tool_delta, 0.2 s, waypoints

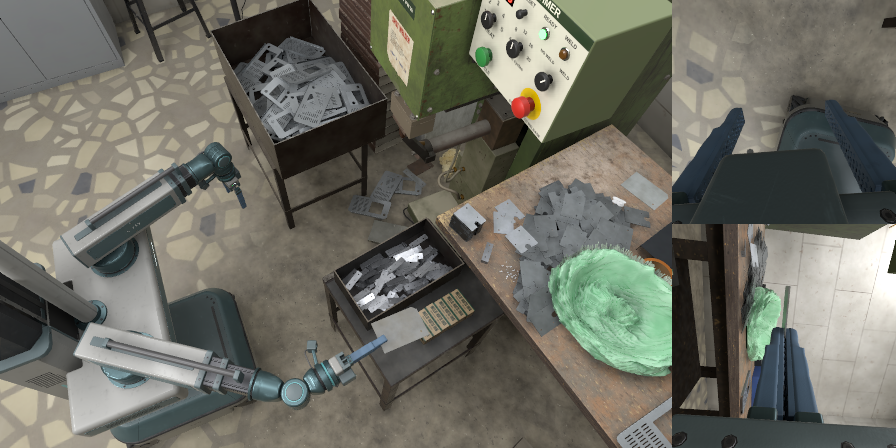R 60 1133 315, 86 -1 51, -2 -100 0, 1. L -416 1374 899, 0 100 1, 66 0 -75, 80. Camera 2008, -4 87 49, 100 5 0

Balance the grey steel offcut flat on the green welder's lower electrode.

R500509500500500500499 L500500490
